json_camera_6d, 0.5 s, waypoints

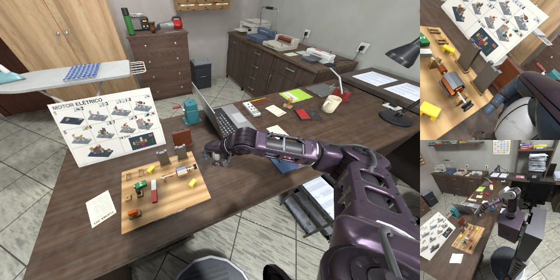R -1 81 577, -14 72 68, -72 -55 43, 14, tips 13 20 104, 13 58 105, 6 36 62, -8 34 56, -18 33 50. Base. Head -13 46. Camera 614, 0 -70 -72
{"arm": {"position": [-0.001, 0.081, 0.577], "rotation": [-0.685, 0.429, -0.589, -0.715, -0.549, 0.433], "gripper": 0.014, "thumb": [0.013, 0.020, 0.104], "index": [0.013, 0.058, 0.105], "middle": [0.006, 0.036, 0.062], "ring": [-0.008, 0.034, 0.056], "little": [-0.018, 0.033, 0.050]}, "base": [0.000, 0.000, 0.000], "head": [-0.219, 0.799]}

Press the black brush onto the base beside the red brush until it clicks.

{"arm": {"position": [-0.194, 0.120, 0.545], "rotation": [-0.621, 0.452, -0.640, -0.777, -0.466, 0.424], "gripper": 0.014, "thumb": [0.013, 0.020, 0.105], "index": [0.013, 0.058, 0.105], "middle": [0.006, 0.036, 0.062], "ring": [-0.008, 0.034, 0.055], "little": [-0.018, 0.033, 0.049]}, "base": [0.000, 0.000, 0.000], "head": [-0.219, 0.799]}
